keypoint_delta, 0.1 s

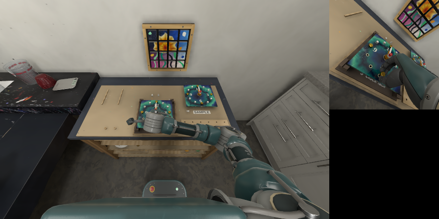R -59 571 317, 0 100 0, 0 0 100, 10, tips 15 34 124, 24 59 124, 6 60 125, -10 43 56, -22 42 51. Base. Head 0 54. Camera 1454, 0 81 59, 100 0 0

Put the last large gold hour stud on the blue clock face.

R500504500500500509500500489t500512496i499495499m500493498r500499501l500500500 B500500500
